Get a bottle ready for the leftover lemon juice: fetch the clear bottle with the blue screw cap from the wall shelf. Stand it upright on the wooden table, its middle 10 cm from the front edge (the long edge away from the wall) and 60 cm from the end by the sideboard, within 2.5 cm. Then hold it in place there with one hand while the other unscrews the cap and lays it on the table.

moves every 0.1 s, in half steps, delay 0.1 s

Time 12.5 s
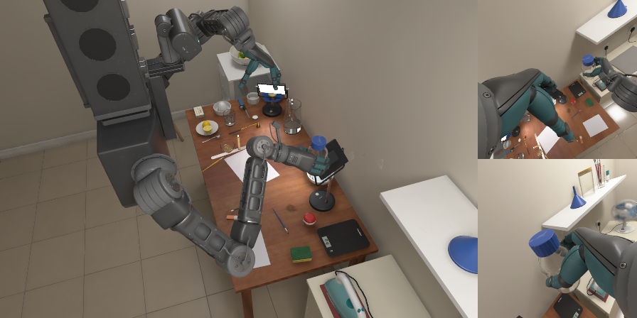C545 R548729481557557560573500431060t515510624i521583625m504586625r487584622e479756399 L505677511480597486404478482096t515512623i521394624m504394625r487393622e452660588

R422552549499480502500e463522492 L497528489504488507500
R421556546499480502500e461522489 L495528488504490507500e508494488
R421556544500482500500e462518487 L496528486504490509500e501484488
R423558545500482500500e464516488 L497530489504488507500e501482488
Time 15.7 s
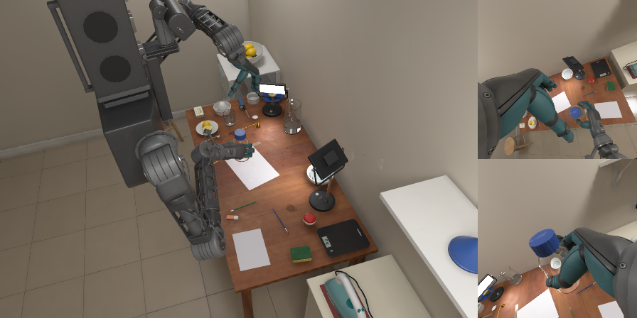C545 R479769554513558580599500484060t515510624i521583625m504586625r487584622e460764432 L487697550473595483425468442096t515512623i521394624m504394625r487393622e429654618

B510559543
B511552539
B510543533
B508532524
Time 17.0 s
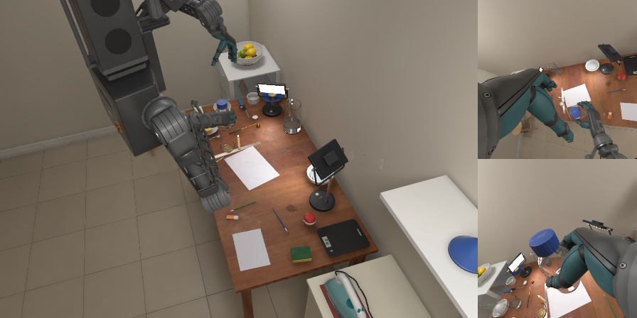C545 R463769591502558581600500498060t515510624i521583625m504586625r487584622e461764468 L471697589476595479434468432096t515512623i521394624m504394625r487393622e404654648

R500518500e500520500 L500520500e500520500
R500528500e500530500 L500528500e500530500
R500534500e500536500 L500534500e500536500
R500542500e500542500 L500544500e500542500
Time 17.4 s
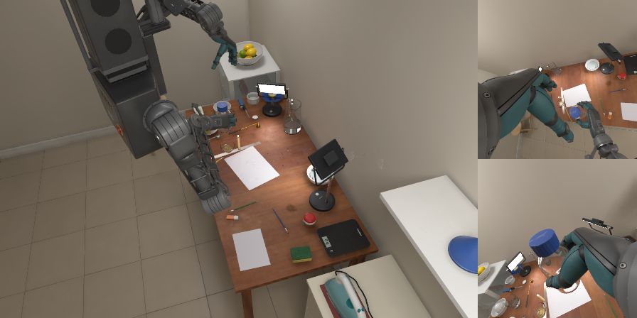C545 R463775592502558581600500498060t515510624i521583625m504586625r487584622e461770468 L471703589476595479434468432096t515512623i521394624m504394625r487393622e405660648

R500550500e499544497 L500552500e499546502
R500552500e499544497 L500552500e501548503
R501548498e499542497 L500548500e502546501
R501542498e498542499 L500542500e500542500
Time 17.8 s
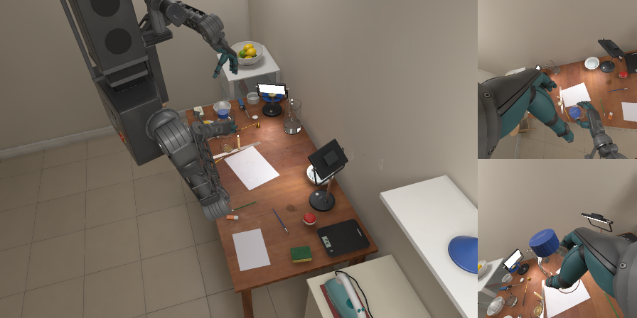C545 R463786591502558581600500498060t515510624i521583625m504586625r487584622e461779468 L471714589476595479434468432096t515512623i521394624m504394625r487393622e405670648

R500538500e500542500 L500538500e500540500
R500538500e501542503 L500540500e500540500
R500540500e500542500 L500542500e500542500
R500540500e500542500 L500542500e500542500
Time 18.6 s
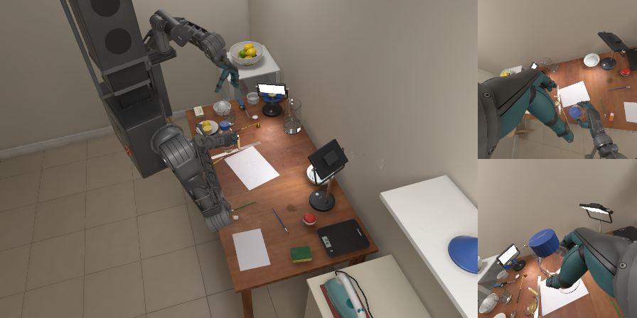C545 R463803591502558581600500498060t515510624i521583625m504586625r487584622e461797468 L471732589476595479434468432096t515512623i521394624m504394625r487393622e405688648

R500540500e500542500 L502540501e500542500
R500540500e500542500 L500542500e500542500
R500542500e500542500 L500544500e500542500
R500540500e502542501 L500540500e500542500
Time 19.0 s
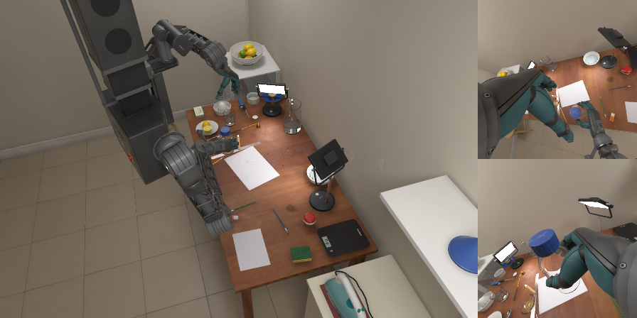C545 R463812591502558581600500498060t515510624i521583625m504586625r487584622e461806468 L471741589476595479434468432096t515512623i521394624m504394625r487393622e405697648

R500540500r502490499e500542500 L500540500e500542500
R500540500e500542500 L500540500e500542500
R500540500e500542500 L500542500e500542500
R500540500e500542500 L500542500e500542500
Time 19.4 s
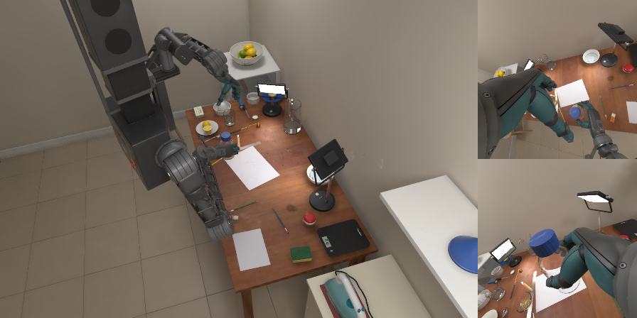C545 R462821591502558581600500498060t515510624i521583625m504586625r488584622e461815468 L471749589476595479434468432096t515512623i521394624m504394625r487393622e405706648

R500540500e500542500 L500542500e500542500
R501540498e500542500 L500542500e500540500
R501542498e500542500 L500542500e500542500
R500542500e500542500 L500542500e500542500
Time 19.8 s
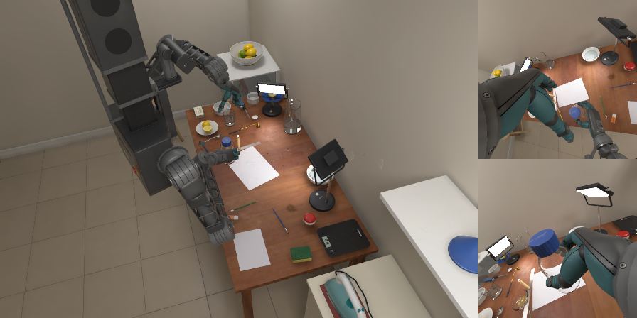C545 R463830591502558581600500498060t515510624i521583625m504586625r488584622e461824468 L471758589476595479434468432096t515512623i521394624m504394625r487393622e405714648

R500538500e501542503 L500538500e500540500
R500530500e502542504 L500532500e498538499
R500520500e502534504 L502522501e498530499
R500510500e501520503 L502512501e498516499
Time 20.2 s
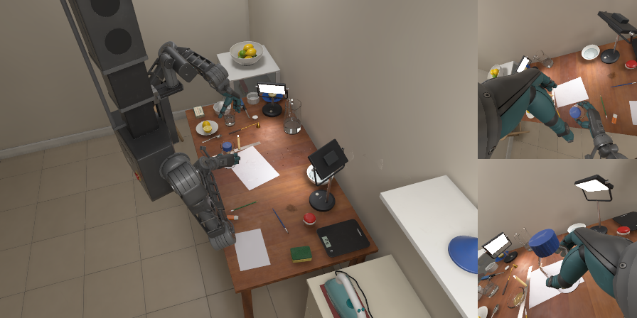C545 R462837591502558581600500498060t515510624i521583625m504586625r488584622e461832468 L471765589476595479434468432096t515512623i521394624m504394625r487393622e404722648

L500504500
hold
hold
R500502500
hold
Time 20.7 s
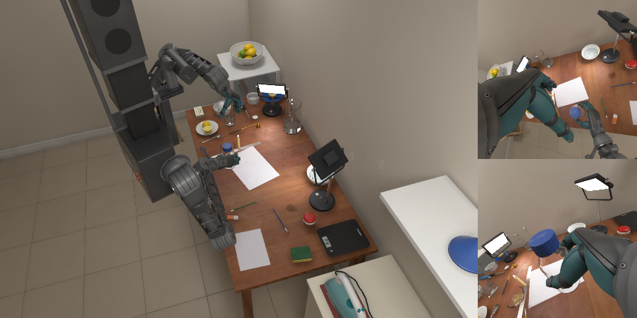C545 R463837591502558581600500498060t515510624i521583625m504586625r488584622e461833468 L471766589476595479434468432096t515512623i521394624m504394625r487393622e404723648

R497510501 L499512502t500491501i500509501m500509500r500510500
R489534502 L496536502502498501500t500490503i500505502m500503501r500506500
R481560504 L492562505504496501500t500497501m500502500r500501500
R472586506e480506494 L487588506507494500500t500496500i500504500m500504500r500505500
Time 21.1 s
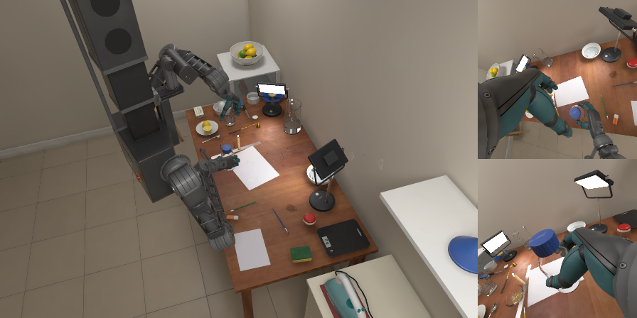C545 R460844592502558581600500498060t515510624i521583625m504586625r488584622e459834468 L471772589476595480435469430091t515505625i521399626m504398626r487399622e405725649

R470600506e479506499 L484606506510492499500t500499499i500503499m500503499r500505500
R472608506t505556478e477506502 L481614507512492496500t500498499i500504499m500504500
R476606504e475508505 L480616506513492494500t500498500i500501499r500501500
R482600502502502501500e479508510 L475618505512494493500t501472500i500509502m500510500r500501500
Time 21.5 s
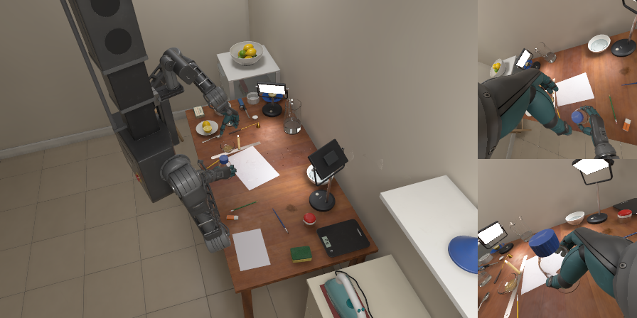C545 R454866593502558581600500498060t515510624i521583625m504586625r488584622e454835468 L467796591478597487439476424083t515502624i521405626m504403625r488404622e407732651

R487590501 L473618504511496490500t500496501i500501500m500501500
R492576502 L471616505511496490500t500484500i500510500m500504500r500501500
R496564502 L471616505509496489500t499514499i500496498m500498500
R500550500 L471616505509496487500
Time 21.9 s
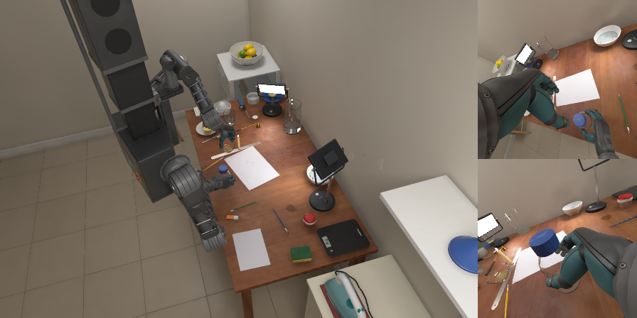C545 R452883594502557582600500497060t515510624i521583625m504586625r488584622e450837471 L461821592485599494440486421063t515488626i521412626m504407626r488405622e411742651

R500536500 L471616505509496487500
R500524500e503500507 L473614504506498487500
R500516500 L475610505506500487500
R503512499 L480600506503500488500
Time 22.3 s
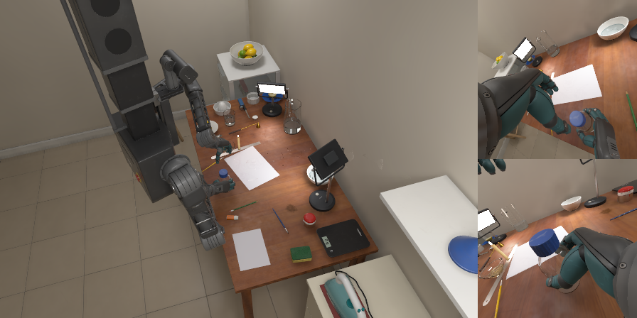C545 R452889594502558582600501497060t515510624i521583625m504586625r488584622e450837472 L455845594494600499440496420080t515501625i521406625m504406625r488405622e415754650

R500510500 L483586504502500489500
R500508500 L490568501503500492500
R501510498497500501500 L494548501
L499524502499500497500
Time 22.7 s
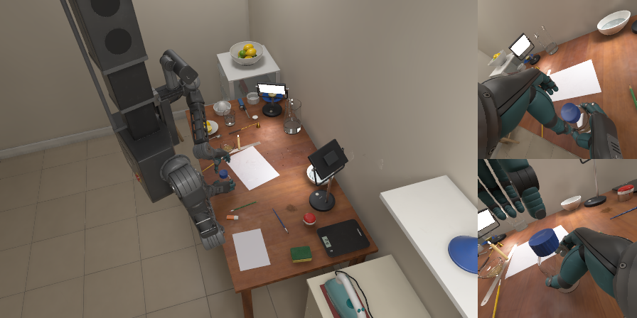C545 R452890594502558582600500497060t516510624i522583625m505586625r489584622e450837472 L453861594500600500440500420080t515501625i521406625m504406625r488405622e418764648

R500508500
hold
hold
hold
L497520501t500499500i500504500m500503500r500503500
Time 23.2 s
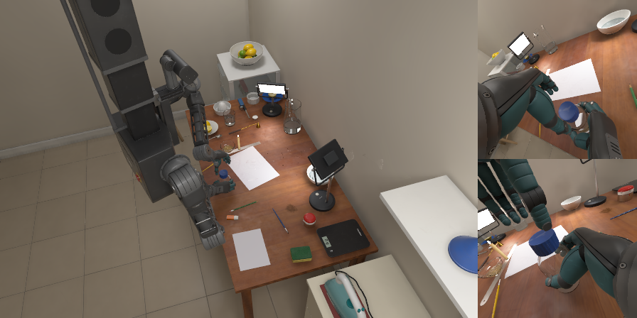C545 R452890594502558582600500497060t516510624i522583625m505586625r489584622e450837472 L453861594501600500440500420080t515501625i521406625m504406625r488405622e418765648

L497538501502500501500t500497500i500506500m500505500r500505500
L498546499i500506500m500505500r500505500
L500540500t500492500i500506500m500505500r500505500
L497534501t500491500i500505500m500505500r500505500
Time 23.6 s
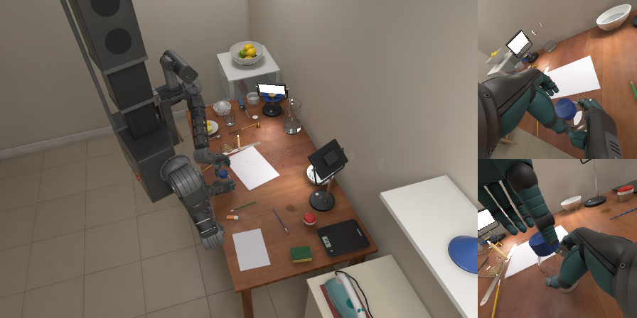C545 R452890594502558582600500497060t516510624i522583625m505586625r489584622e450837473 L452868594500600501440500420071t515498625i521412625m504411625r488410622e419770646

L498526499t500498500m500505500r500505500
L500514500t500498500
Li500502500m500501500r500502500
Lt501486499i500508500m500503499
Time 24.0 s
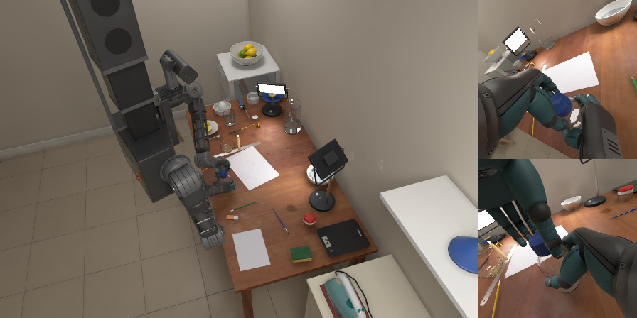C545 R452890594502558582600500497060t516510624i522583625m505586625r489584622e450837473 L452873594500600501440501420061t515492625i521416625m504416625r488415622e419772645

Lt500497500i500505500m500505500r500505500
Lt500497499i500505500m500505500
Lt500497500i500505500m500505500r500505500
Lt500496500m500505500r500505500
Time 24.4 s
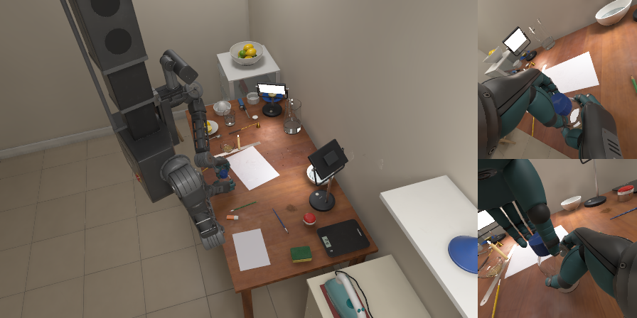C545 R452890594502558582600500497060t516510624i522583625m505586625r489584622e450837473 L452873594500600501440501420047t515485624i521424625m504422625r488420622e419772645

Lt500496500i501500500m500505500r500505500
Lt500501500i500499500m500505500r500505500
Lm500505500r500505500
Lt500499500i500501500m499500500r500505500
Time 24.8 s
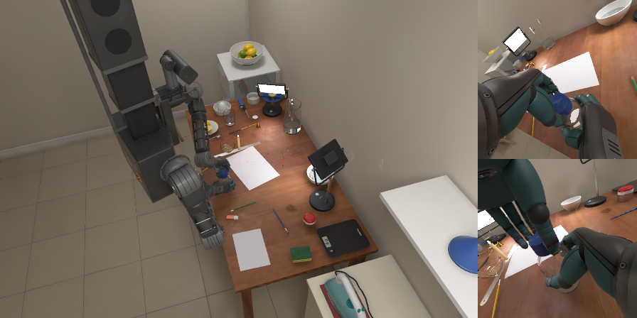C545 R452890594502558582600500497060t516510624i522583625m505586625r489584622e450837473 L452873594500600501440501420044t515484625i521424625m504427625r488427622e419772645

Lt502476495i500513498m500505498
Lt504457485i499524494m500512496
Lt506447474i499531489m501517494
Lt507450476i499532489
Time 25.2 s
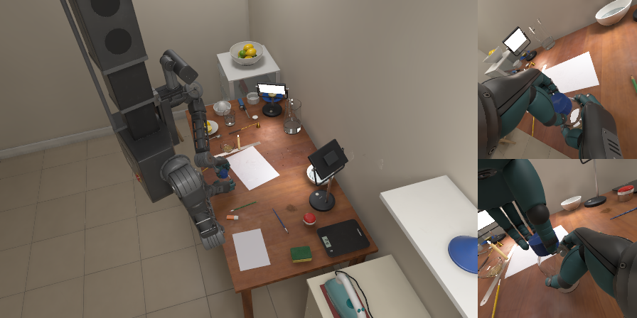C545 R452890594502558582600500497060t516510624i522583625m505586625r489584622e450837473 L452873594500600501440501420038t514478624i521425625m504427625r488430622e419772645

Lt507449474i499535487m501520493r500503500
hold
hold
Rt500556479m501480495 L501502498500478500500i489534487m501514495
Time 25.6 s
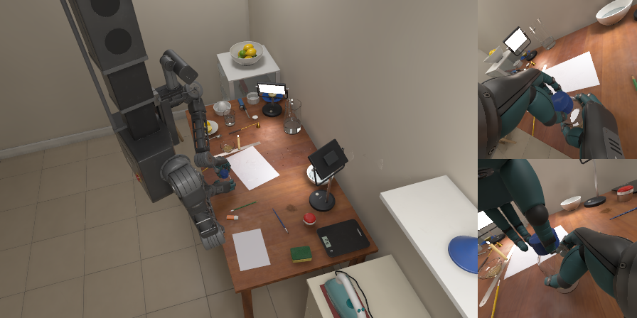C545 R453890594503558582600500496059t519510624i521584625m504586625r488583622e449837473 L452873594500600501441501419034t518478624i532427625m504432624r488433622e419772645

L499502497498456499500
L501500496498444499500
L501500496500436500500t510450474i488534486
L502500497500428500500t514451474i487534486m500518493
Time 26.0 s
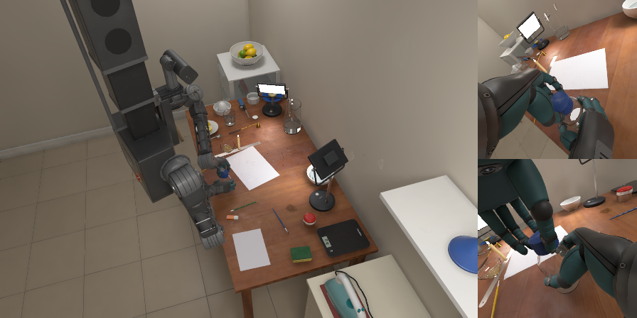C545 R452890594503558582600500496060t517510624i522583625m505586625r489583622e449837473 L452873594500600500470500405033t508476623i532428625m504429625r488433622e420780642

L499500497500420500500e501540479
L497500501500406500500t524451474i495535486m502521492e512520477
L497498498498394499500t528451474e517506478
L499498497498388499500
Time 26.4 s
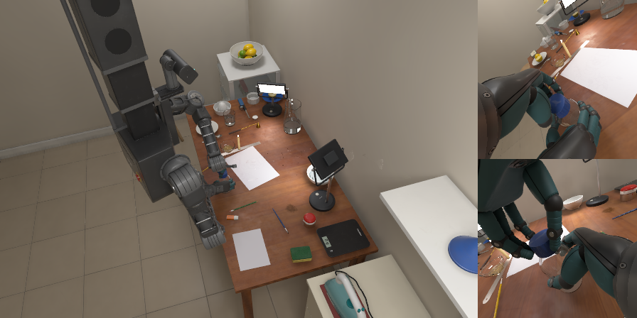C545 R452890595501558582600500499058t512510624i523581625m506585625r489585622e450837472 L452873594500600501530501405031t497475621i522429625m504429625r488433622e422785637

L503498499498386499500t529452474i501530489m501513495e497512498
L508500505498386499500t509469481i504526490m500508499r500508500
L508498505500388500500t504477487
Rt496554479i499464490m500482496r500490499 L504500505500388500500t498517511i503490504m500494506r500504500
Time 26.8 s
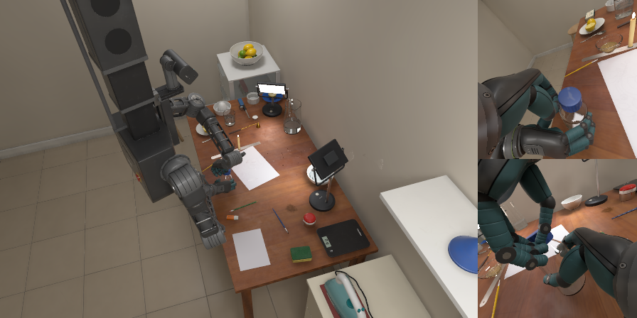C545 R453890595502558581600501497057t521512624i521583625m505584624r489583621e450837473 L452873593500600500590500456000t517447614i519441622m504448620r488437622e419790638

L505500508501390498500t498515510m500496506r500505500
L503502509501390498500t499512508m500498504r500505500
L502506508499390497500t500508505m500503501r500505500
Rt495554480 L502508508499392497500t502505502i500504499m500502499r500502500
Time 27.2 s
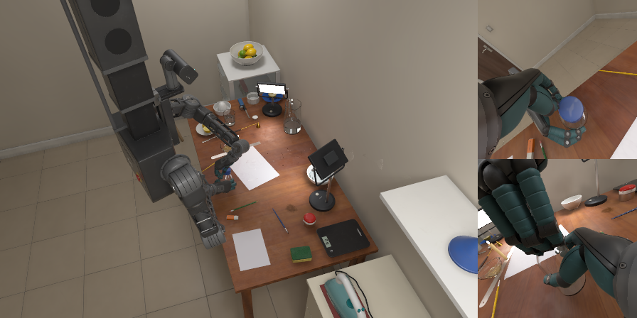C545 R453890595502558581600501497057t521511624i521583625m505584624r488583621e450837473 L453871593500600501594500534000t513450621i521432626m504444626r488444622e408794645

L499508509500430500500t504486493i499518495m501509496r500501500
L500508507500472500500t507470479i499528489m501515492r500501500
Lt509464471i499528487m501518490
Lt508467473r500501500
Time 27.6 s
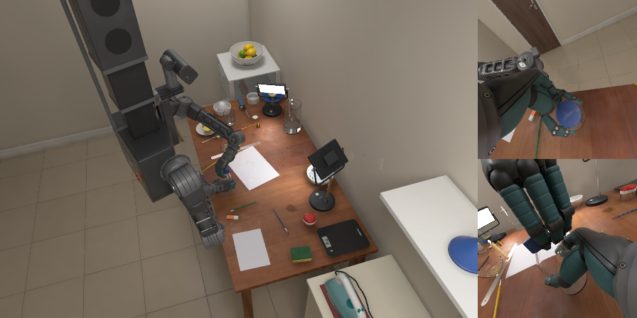C545 R452890596502558581600501498057t517511624i521583625m505584624r488584621e450837474 L453872593499600501572500569000t514442618i521440624m503448625r488446622e402795648

Lt506478482i499521491m502511494r500501500
R499500497t498555479i499466491m500483497r501489500 L498500499500500500500t504485488i499517494m500509496r500501500
Lt501492494i496509497m498507497r500501500
L502500501t498501499i494500501m497505498
